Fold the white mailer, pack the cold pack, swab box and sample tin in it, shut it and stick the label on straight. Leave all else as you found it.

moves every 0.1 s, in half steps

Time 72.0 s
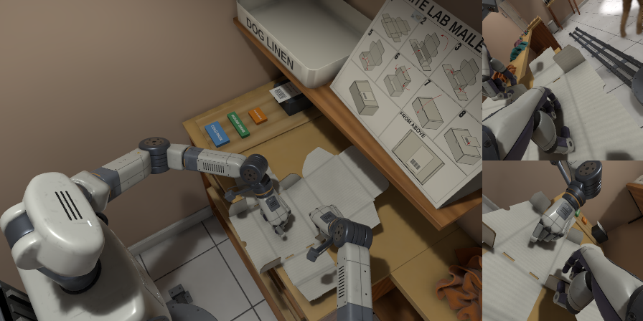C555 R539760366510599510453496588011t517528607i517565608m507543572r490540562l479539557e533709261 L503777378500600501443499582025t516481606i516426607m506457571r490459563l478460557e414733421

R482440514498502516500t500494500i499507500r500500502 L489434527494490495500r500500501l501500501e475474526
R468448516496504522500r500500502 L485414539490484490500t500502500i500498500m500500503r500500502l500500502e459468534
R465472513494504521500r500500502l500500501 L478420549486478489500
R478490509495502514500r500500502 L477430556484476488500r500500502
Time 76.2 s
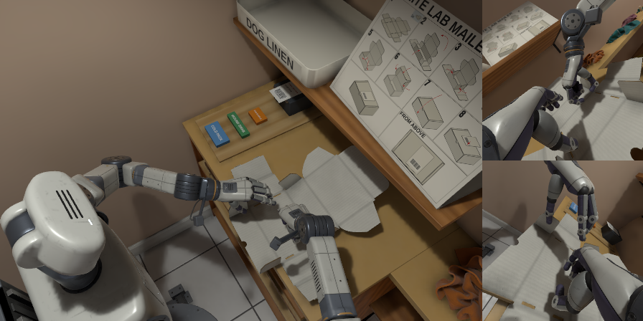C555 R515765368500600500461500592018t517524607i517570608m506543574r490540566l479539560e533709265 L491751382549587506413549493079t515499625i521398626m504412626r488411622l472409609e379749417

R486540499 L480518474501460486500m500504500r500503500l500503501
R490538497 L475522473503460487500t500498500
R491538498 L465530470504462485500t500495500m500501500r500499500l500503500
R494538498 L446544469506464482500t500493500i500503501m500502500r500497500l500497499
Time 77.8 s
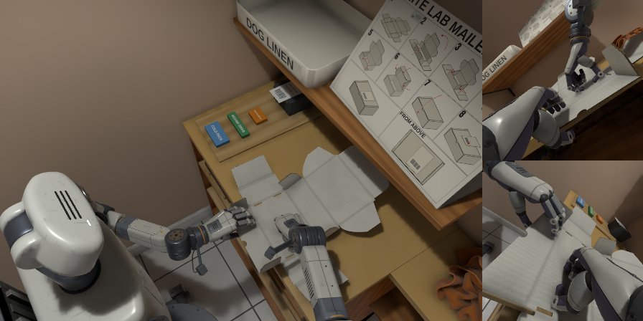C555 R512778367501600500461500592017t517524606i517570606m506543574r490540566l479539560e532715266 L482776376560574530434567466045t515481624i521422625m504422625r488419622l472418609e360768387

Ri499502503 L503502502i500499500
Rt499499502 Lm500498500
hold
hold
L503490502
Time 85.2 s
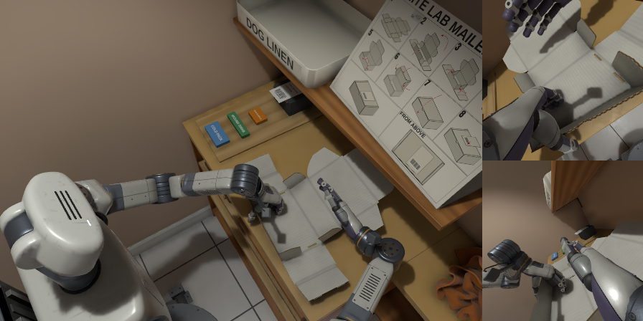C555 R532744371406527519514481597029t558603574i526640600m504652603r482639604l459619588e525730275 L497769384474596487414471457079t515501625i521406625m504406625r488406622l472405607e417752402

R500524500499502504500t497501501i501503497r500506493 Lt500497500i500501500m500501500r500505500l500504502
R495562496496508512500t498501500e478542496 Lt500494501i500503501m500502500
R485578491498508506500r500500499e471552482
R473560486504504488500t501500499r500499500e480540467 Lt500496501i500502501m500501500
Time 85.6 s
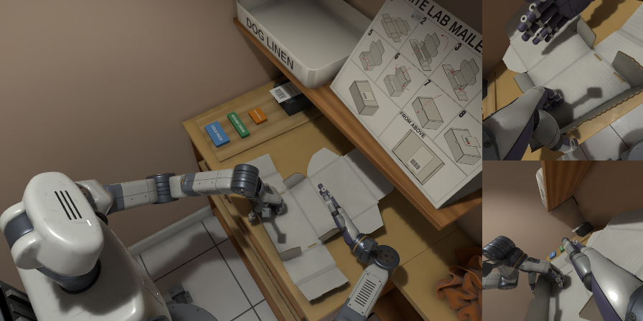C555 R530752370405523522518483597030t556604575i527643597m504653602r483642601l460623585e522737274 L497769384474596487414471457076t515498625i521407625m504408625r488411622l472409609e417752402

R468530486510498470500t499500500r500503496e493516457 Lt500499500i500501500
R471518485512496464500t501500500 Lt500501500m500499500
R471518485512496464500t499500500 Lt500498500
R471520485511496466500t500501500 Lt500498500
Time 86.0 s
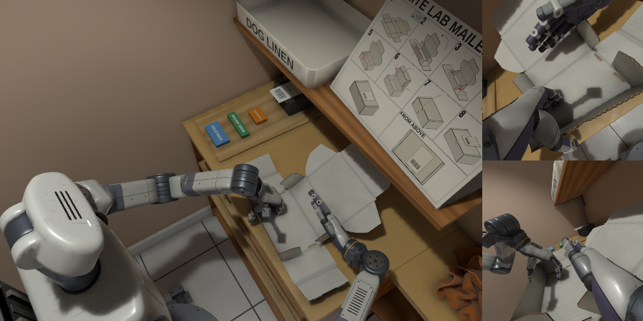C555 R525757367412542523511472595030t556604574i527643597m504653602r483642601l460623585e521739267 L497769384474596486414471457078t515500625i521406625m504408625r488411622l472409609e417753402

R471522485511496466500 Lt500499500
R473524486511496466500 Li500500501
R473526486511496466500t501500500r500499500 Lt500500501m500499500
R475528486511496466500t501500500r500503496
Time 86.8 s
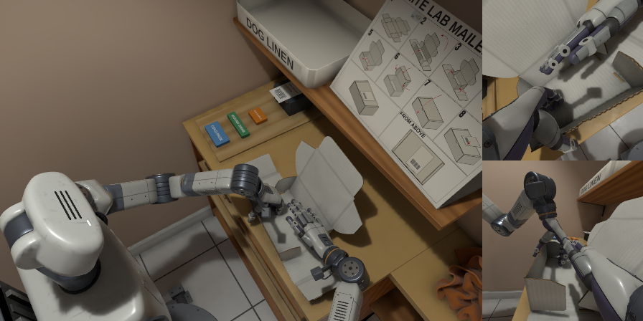C555 R517766362440575529489457590030t556604574i527643597m504653602r483642601l460623585e519740253 L497769384474596486414471457077t515499625i521406625m504408625r488411622l472409609e417752402

R485538491510498465500 Lt500490500i500507501m500503500r500501500l500501500
R488540493511500466500r500499500 Lt500494500i500506501r500502500l500502500
R490544497513500467500 Lt500499500i500504501
R496550502512500469500r500503496 Lt500502500m500499500
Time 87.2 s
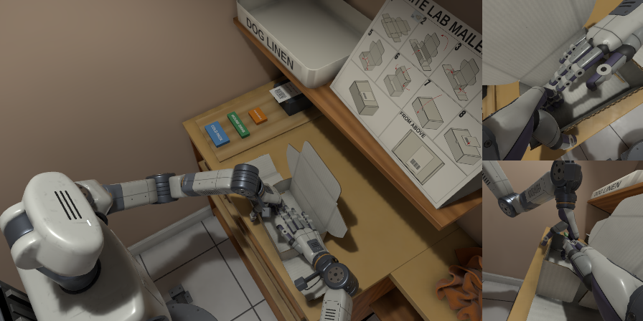C555 R515773361460585535478454586030t555604574i527643597m504653602r483639604l460623585e517741247 L497769384474596486414471457069t515493625i521407625m504411625r488413622l472411609e417752402

R501546506510500477500 Lt500503500i500503500
Rt499500500 Lt500501500i500504500m500501500r500502500l500502500
Lt500505499i500499500m500496500r500493500l500494499
R493532500500500500500t500500501 Li500499500
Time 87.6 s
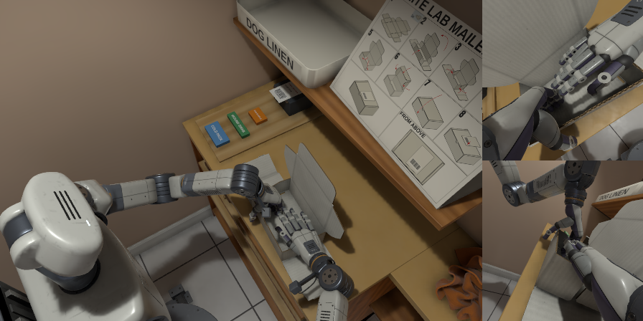C555 R516775362470587538472454584029t552605574i527643597m504653602r483641602l460623585e517742247 L497769384474596486414471457073t515496625i521407625m504410625r488412622l472410609e417752402

Lm500497500
Rt502499501 Lt500502500m500499500
Rt504498500 Ll500498499
Rt503499500 L498512503499500504500t500501500m500498500l500497499
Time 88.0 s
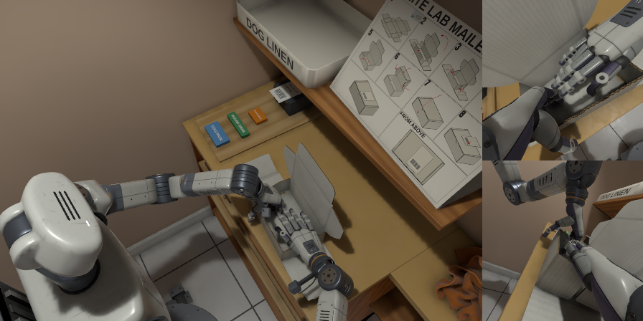C555 R516775362471588538472454584029t552605575i527643597m504653602r483641602l460623585e517741247 L497769384474596486414471457078t515500624i521406625m504408625r488406622l473407608e417752402

Rt505498500 L492476501504508495500i500500501
Rt505498500 L486438499509516485500t500499500i500502501m500499500r500501500l500499499
L489416504516526479500
L497426510517530481500t500497500i500503500m500503500r500503500l500502501
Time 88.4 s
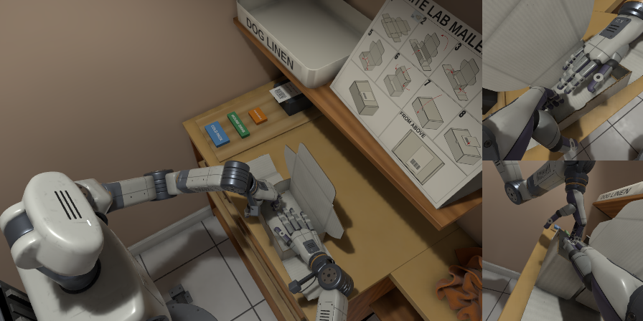C555 R516775362471588538472455585030t556604574i527643597m504653602r483642602l460623585e517741247 L495760384482598494409481464078t515500624i521407626m504406625r488407622l473406607e416751405

L505444519517534485500t500495501i500500499m500502500r500502500
L509454525517536488500t500496500i500502499m500504500r500503500l500503501
L506464532516536489500t500497500i500499500m500501500
L501472538514536485500t500493500i500503501m500502500r500504500l500503501
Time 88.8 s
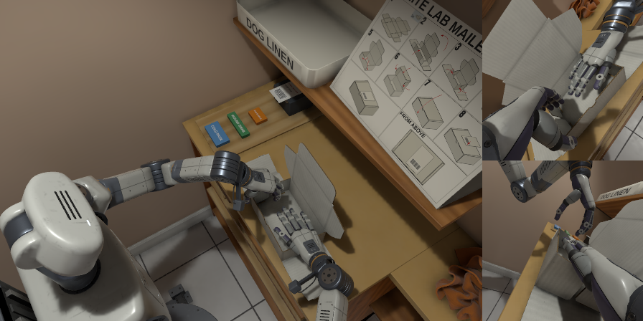C555 R516775362471588537472455585030t556604574i527643597m504653602r483642602l460623585e517741247 L496750389492599509401493485071t515495625i521409625m504410625r488410622l473409608e414746411

L495480546512536484500t500499500i500503500l500502501
L490488553509536482500t500496500i500505500m500502500r500505500l500504501
Rt501499500 L486494560506536482500t500499500m500505500
L482500567505536481500t500497500i500505500m500505500r500504500l500504500
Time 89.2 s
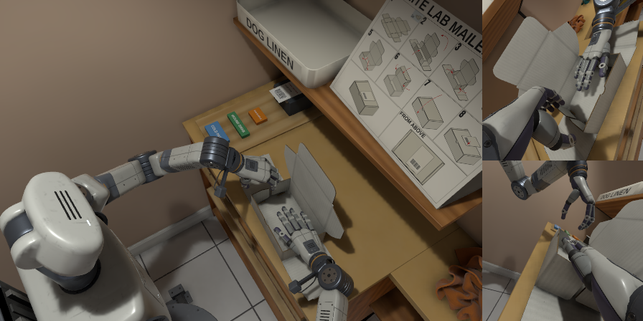C555 R516775362471588538472455585030t556604574i527643597m504653602r483642602l460623585e517741247 L494746399506598517401505510063t515491625i521413626m504412625r488415622l473413610e403744418

L478504571505536481500t500497500m500505500
Rt501500500 L477510573505536481500t500496500i500505500m500505500r500504500l500504500
Rt502499501 L477510573503536480500i500504500m500505500
Rt502500501 L478510571503536480500t500497500i500502500m500501500r500505500l500504500
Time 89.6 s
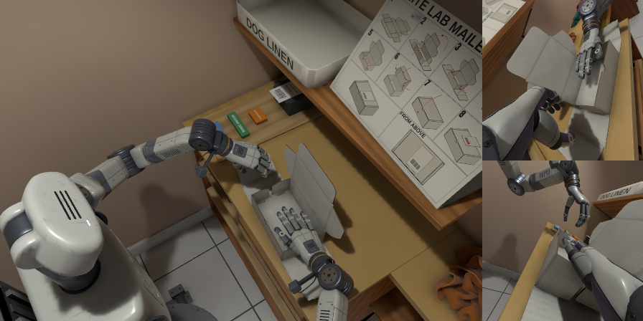C555 R516775362471588537472455585030t555604574i527643597m504653602r483642602l460623585e517741247 L490747412523596516407517534053t515487625i521419626m504419625r488419622l473418609e386742423

L478508571503536480500t500497500i500504500m500504500
L478510574503536480500i500502500m500501500r500505500l500504500
Rt496502500 L478512574503536480500t500493499i500504499m500503499
L480516575503536480500t500496500i500505500m500505500r500505500l500504500
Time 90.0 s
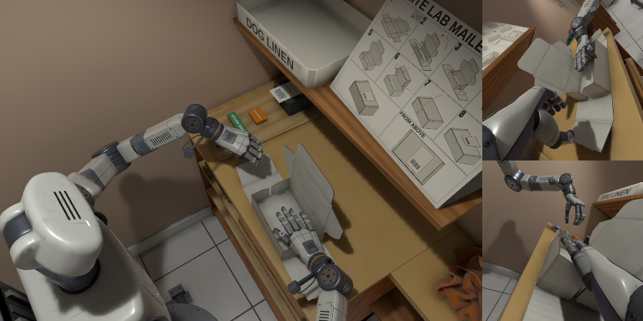C555 R516775361471588538472454584030t557603574i527643597m504653602r483642602l460623585e517741247 L486748426540591511421528555047t515483624i521423625m504421625r488424622l473422609e375740424

Rt501500500 L483522575503538480500t500496500i500505500l500504500
Rt499500500 L484528573500538480500t500497500i500504500m500504500r500505500l500504500
Rt501500500 L489536567499536482500t500496500i500505500m500505500l500504500
Rt503498500 L492544560498534483500t500496500i500504500m500505500r500505500l500504500
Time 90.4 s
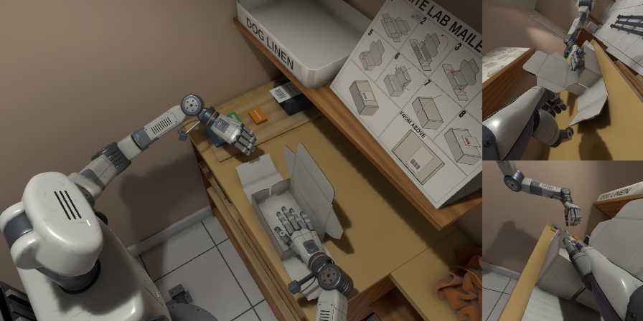C555 R516775362471588538472455584029t553605574i527643597m504653602r483642602l460623585e517741247 L482753439553585499441537572036t515478624i521429625m504427625r488430622l472427609e376741423

Rt505498500 L497552546497530485500t500496500i500504500m500504500l500505500
L501562531496526489500t500496500i500505500m500505500r500505500l500505500
Rt503499501 L509570512498518493500t500496500m500504500r500504500l500505500
Rt502499501 L514570495500510497500t500496500i500504500m500504500
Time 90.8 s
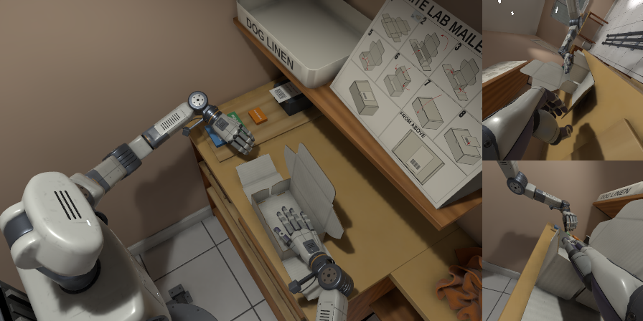C555 R516775362471588537472455585030t557604574i527643597m504653602r483642602l460623585e517741247 L482763445559580487458544580025t515474624i521434625m504433625r488435622l472433609e385743422

L510548490t500496500i500503500m500504500
Rt503498500 L506524495500502500500t500497499m500501500
Lt500498500m500502500
Rt501500500 Lt500497500i500502500m500501500
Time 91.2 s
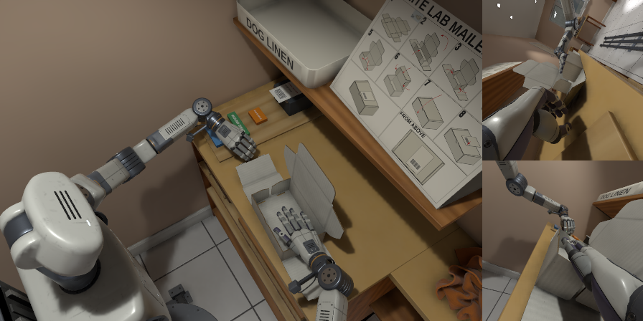C555 R516775362471588538472455585030t557603575i527643597m504653602r483642602l460623585e517741247 L483769444560579486460544581018t515470624i521437625m504436625r488436622l472435609e387745421

Rt501500500 Lt500501500i501500500m499500500
Rt501500500 L503502500t500496499i500502500m500501500
Rt501500500 L505504494t499500500i500499500
Rt501499500 L509504489t499503500i500496500m500497500r500497500l500497500
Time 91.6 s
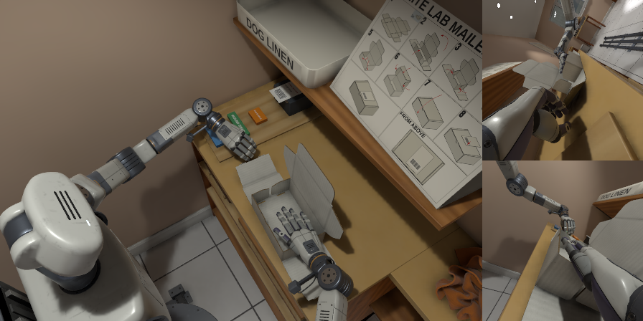C555 R516775362471588538472455584030t557603574i527643597m504653602r483642602l460623585e517741247 L483769443559579486460544581014t515467624i521439625m504438625r488436622l472435609e387745421

Rt499500500 L509502489i500496500m500497500
L508500493t500506500i500495500m500494500r500495500l500495500
L505498496i500495500
Rt501500500 L506494495t500506500i500492500m500495500r500495500l500495500
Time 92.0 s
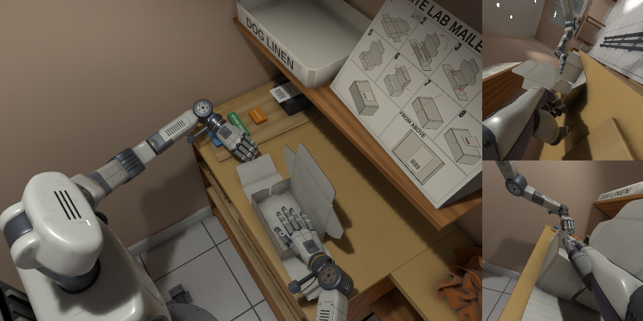C555 R516775362471588538472455585029t555604574i527643597m504653602r483642602l460623585e517741247 L484769442559579486460544581025t515474624i521435625m504432625r488432622l472430609e387745420

L507486490i500491500
Rt502499500 L511480486t500506500i500488500m500495500r500495500l500494500
L515472477498502499500i500490500
L522464469496504499500t500504500i500491500m500496500r500496500l500496500
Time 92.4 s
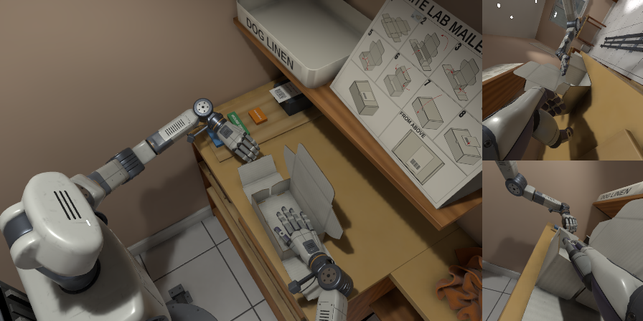C555 R516775362471588538472455585029t554604574i527643597m504653602r483642602l460623585e517741247 L486765439560579486461544581039t515480624i521424625m504427625r488426622l472424610e386745420

L530460458494506498500i500494501
Rt501499501 L536460450492510497500t500504500i501494501m500496500r500496500l500496500
Rt502499501 L539468449491512495500
L541472453488514496500t501505500i500494500m500495500r500495500l500495500
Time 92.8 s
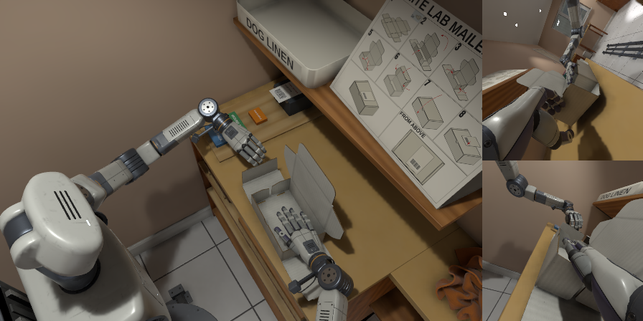C555 R516775362471588537472455585029t555604574i527643597m504653602r483642601l460623585e517741247 L491757430560577479466549581048t514483624i521419626m504422625r488422622l472419610e391746420

L540486458485516496500i500495500
L538496464482516494500t500506500i500492499m500495500r500495500l501495500
L537506468479516494500
L537510468479514494500t500506500i500492499m500495500r500495500
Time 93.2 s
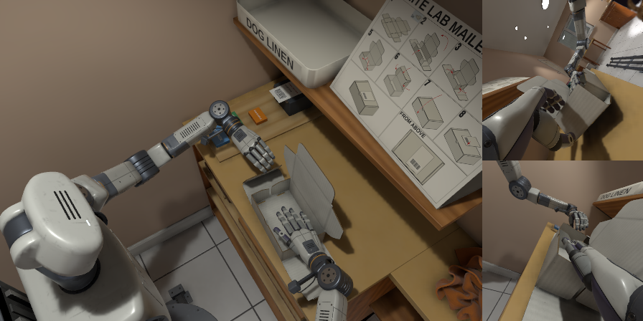C555 R516775362471588537472455585030t556604575i527643597m504653602r483642601l460623585e517741247 L498755422560571464477559577060t515490624i521412625m504417625r488417622l473413610e400746417

L535514471481514495500i500498500l500498500
L531520473481510495500t500503501i500501501m500496500r500496500l500497499
L525526477482506497500i500503501
L521530476487502497500t500497500m500501500r500504500l500504500
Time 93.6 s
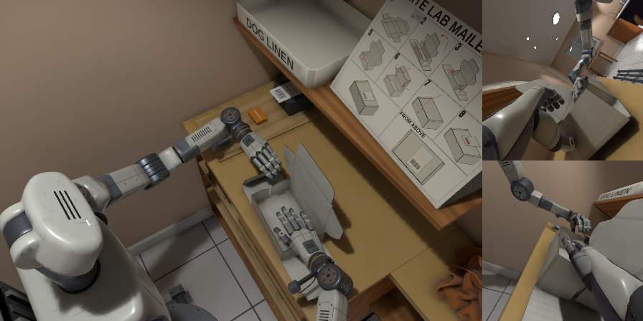C555 R516775362471588537472455585030t556604575i527643597m504653602r483642601l460623585e517741247 L503757416559564451484569571070t515497624i521411625m504413625r488412622l473413610e409746414

Rt501500500 L518518473496500499500t500490500i500504500r500502500l499500500e505508491
L520504467506500502500t501485500i500505500m500504500r500504500l499500499e495506496
L518492466522500504500t502487500i500505500l499498498
Rt502499500 L518492463532500507500t501491500i500505500m500504500r500504500l499501498
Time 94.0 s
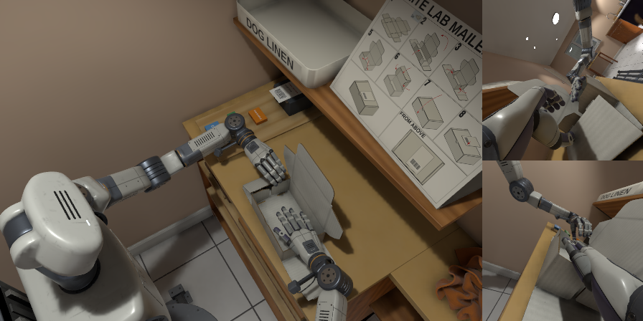C555 R516775362471588538472455585029t556604574i527643597m504653602r483642601l460623585e517741247 L506758410559566453484566573054t515485624i521416625m504416625r488416622l473416611e409747413

Rt501499500 L518492463538496509500t501489499i500507500m500506500
L516496462535492510500t501494499r500504500l500502499
L512500464531486509500t501491498i500507499m500506499l500501500
Rt501500500 L510504467527482508500t500508501i500501500m500502500r500503500l500502500
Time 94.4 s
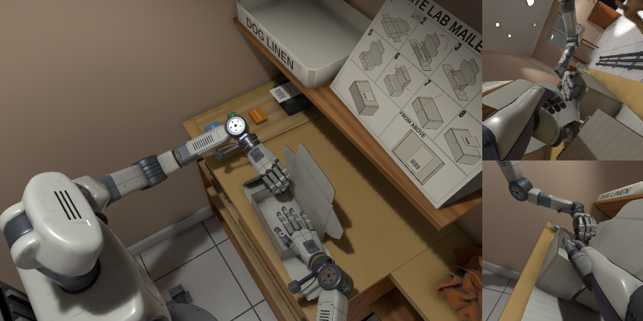C555 R516775362471588537472455585029t555604574i527643597m504653602r483642601l460623585e517741247 L509757404556579473477546586037t516475623i521424625m504422625r488420622l472418609e405747414

Rt503499500 L507508475522478507500
Rt501500500 L503510482516480505500
Rt501499500 L500508493509488502500t500503500
hold
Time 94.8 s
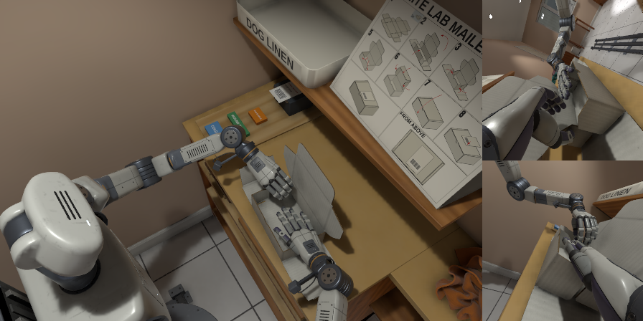C555 R516775362471588538472455585029t555604574i527643597m504653602r483642601l460623585e517741247 L509758400555583490464534587046t515484625i521423625m504423625r488422622l472420609e401749415

hold
hold
Rt504498501
hold
Rt504498501 L504504501
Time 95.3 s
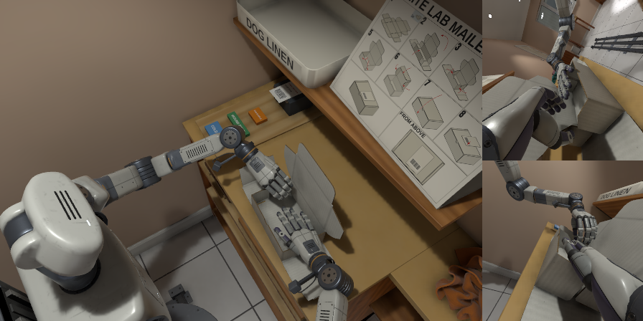C555 R516775362471588537472455585030t556603575i527643597m504653602r483642601l460623585e517741247 L509758400555583490464534587046t515484624i521423625m504423625r488422622l472420609e401749415

Rt503499500 L504506501500500503500
Rt503499500
Rt501500500r500499500
Rr500503496
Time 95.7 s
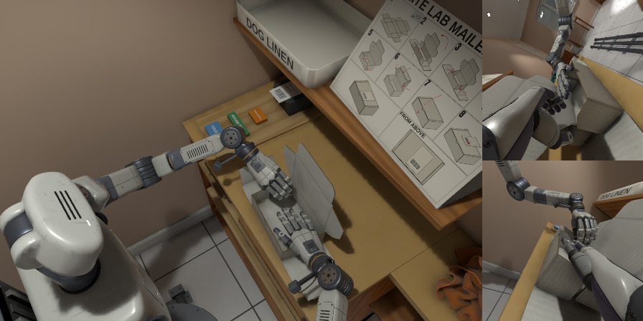C555 R516775362471588537472455585030t557603574i527643597m504653602r483640603l460623585e517741247 L509759400554583491464533587046t515484624i521423625m504423625r488422622l472420609e401748415

Rt499500499
Rt499500499
L503500502t500503500i500497500m500497500r500497500l500497500
Rt501500500 L498484506500498500500
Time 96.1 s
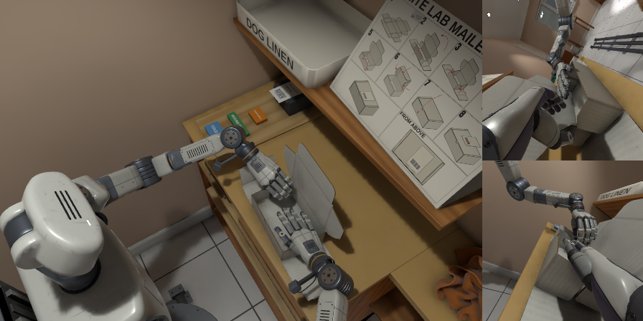C555 R516775362471588537472455585029t554604573i527643597m504653602r483642601l460623585e517741247 L509759400554583491464533587049t515485624i521422625m504421625r488421622l472418609e401748415

Rt501500500 L494466511498496499500t500505500i500494500m500494500r500495500l501497500
Rt502499501 L490458520497494498500m500496500l501498500
Rt499500500 L485462526494494498500t500505500i500494500m500495500r500495500l500495500
L479468537492494497500t500504500
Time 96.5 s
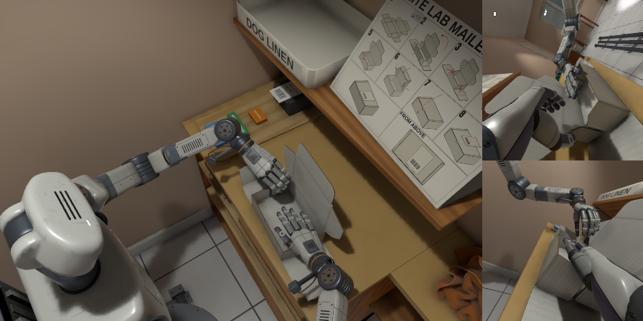C555 R516775362471588538472455585029t553605574i527643597m504653602r483642601l460623585e517741247 L506751404556582491461536585060t515491624i521415626m504416625r488415622l473413609e399747417

L474474543491496495500t500506500i500495500m500495500r500494500l500494500
Rt500500501 L471480551486496495500t500504500m500496500
L469488554485496493500t500506500i500495500m500494500r500494500l500496499
Rt499500500 L469494557482496494500t500504500
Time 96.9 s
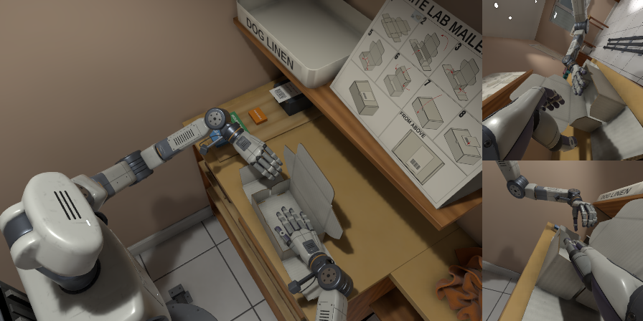C555 R516775362471588538472455584028t552605574i527643597m504653602r483642601l460623585e517741247 L500747413560579485461545580072t515497624i521410626m504410625r488409622l472408608e394746418

Rt501499500 L470502555482498491500t500505500i500495500m500495500r500495500l500496498
L473516552477500490500
L476536545474500488500t500504500i500496500m500496500r500497500l500497499
L487566523471500488500l500499500
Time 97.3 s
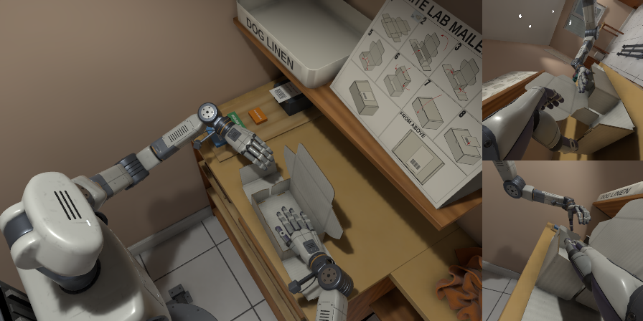C555 R516775362471588537472455585028t551605574i527643597m504653602r483642601l460623585e517741247 L495750422566571474464560572082t515502624i521405626m504405625r488404622l472403606e390749417

Rt501500501 L501588498476500489500
Rt500500501 L514592478483500492500l500499500e505536461
L519576472
Rt500499500r500499500 L514546478
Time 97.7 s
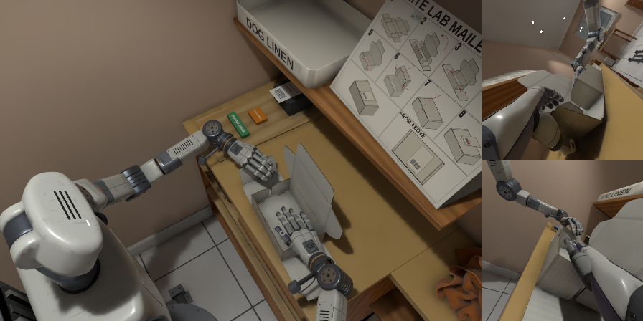C555 R516775362471588538472455585028t550606574i527643597m504653602r483642601l460623585e517741247 L497765418569564467468568566083t514502624i521404626m504404625r488404622l472404607e391756410

Rr499503496
Rt501500500 L503508500499500502500t502501500
Rt501500500
Rt499500500 Lt504502500
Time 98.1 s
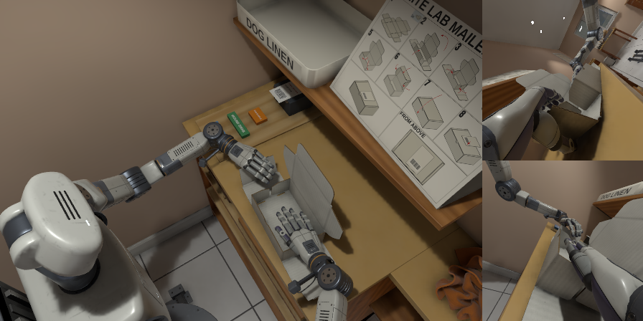C555 R516775362471588538472455585028t550606574i527643597m504653602r482642601l460623585e517741247 L497765418569564467468568566082t513501625i521404626m504404625r488404622l472404607e391756409

Rt500499500r500503496
Rt503499500 L505508496
Rt503499500 L507508490t505503500
L512508484
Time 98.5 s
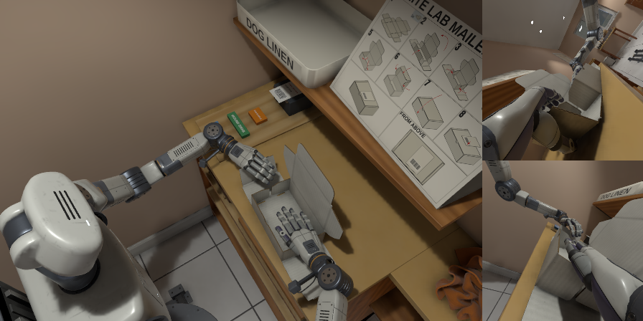C555 R516775362471588537472455585028t550606574i527643597m504653602r483642601l460623585e517741247 L497765417569564468468568566083t513501624i521404626m504404625r488404622l472404607e391756409

L515508481t506503500
L516502479
L517494478t507500500
L518486476t508497501
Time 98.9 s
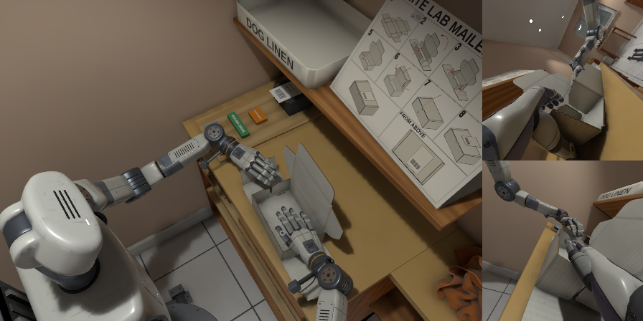C555 R516775362471588537472455585028t550606574i527643597m504653602r483642601l460623585e517741247 L499764415569565468467567566091t513509623i521404626m504404625r488404622l472404607e391757409

L520478475499502502500t509493502
L521472473502500501500t507492502
L522472469503500502500t506489502
L524476465503502502500t506486502
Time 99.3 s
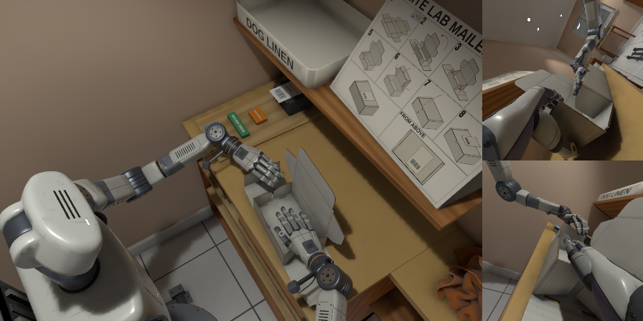C555 R516775362471588537472455585029t552605574i527643597m504653602r483642601l460623585e517741247 L501759410568567470466565568091t515510623i521404626m504404625r488404622l472404607e392756409

Rt500500501 L523478467503502502500t506485502
L524480465503502502500t506486502
L524484465503500502500t506487502
L525486464503500502500t505488502
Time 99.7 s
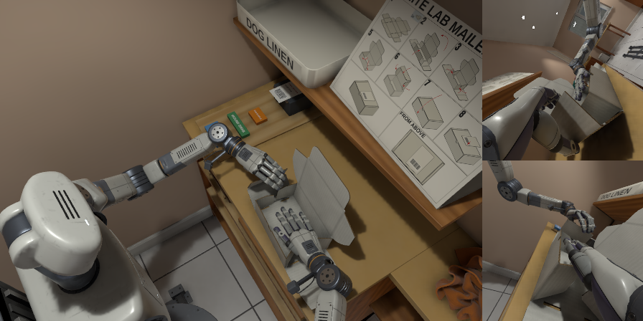C555 R515776361471588538472455585029t553605574i527643597m504653602r483642601l460623585e517741246 L504754405567569473465561571084t516503624i521404626m504404625r488404622l472404607e394755410

L527494465502500504500t506487502
L525492471503500502500t502492501
L518494476503500502500t500495500m500501500l500501501
L514498485504500501500t496499500i499501500r500505500l500503501
